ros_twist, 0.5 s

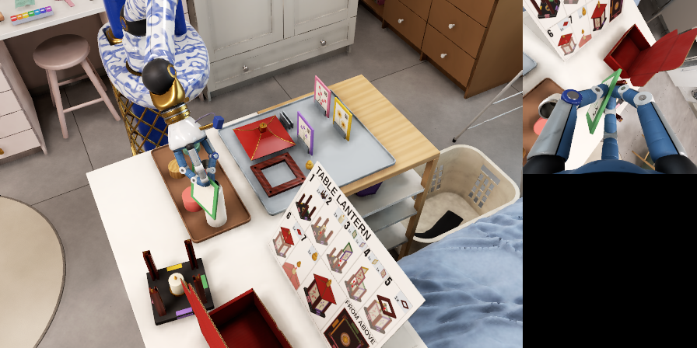R 762 -59 310, 62 8 -78, 31 -94 15, 1, tips 0 -11 147, 5 5 146, -6 5 145. Base. Camera 1513 -243 1195, -60 26 -75, 44 90 -4

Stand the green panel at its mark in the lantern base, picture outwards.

twist: {linear: {x: 0.141, y: -0.152, z: 0.015}, angular: {x: 0.28, y: -0.08, z: -0.77}}
gripper: {position: 0.006}
thumb: {thumb_x: 0.000, thumb_y: 0.000, thumb_z: 0.000}
index: {index_x: 0.000, index_y: 0.000, index_z: 0.000}
middle: {middle_x: 0.000, middle_y: 0.000, middle_z: 0.000}
cmd_vel: {linear: {x: 0.000, y: 0.000}, angular: {z: 0.000}}
